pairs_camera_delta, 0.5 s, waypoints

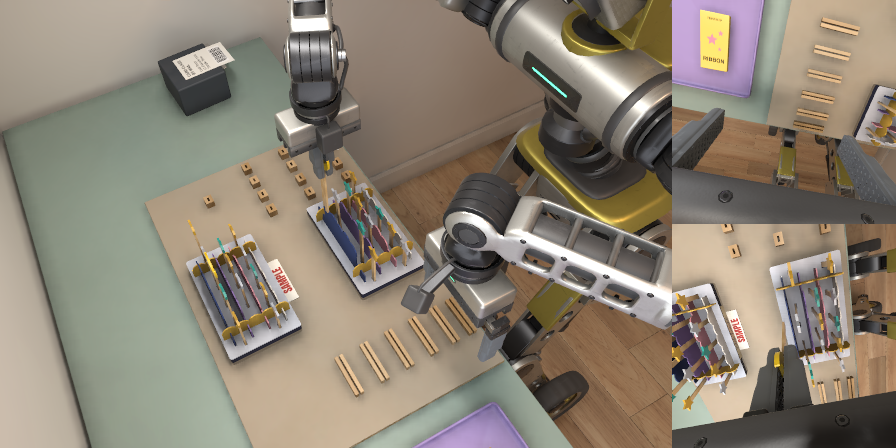R -20 -86 941, 5 59 80, 88 -40 24, 3. L 155 112 778, 5 60 80, -46 -70 55, 110. Base. Camera 920, -6 -60 -80

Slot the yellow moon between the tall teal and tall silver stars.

R: position x=+39 y=+47 z=+36 rotation rx=-0.1 ry=+0.2 rz=-0.1 grip=-3 | L: position x=+0 y=+0 z=+0 | base forward=+0 left=+0 turn_left=+0.0
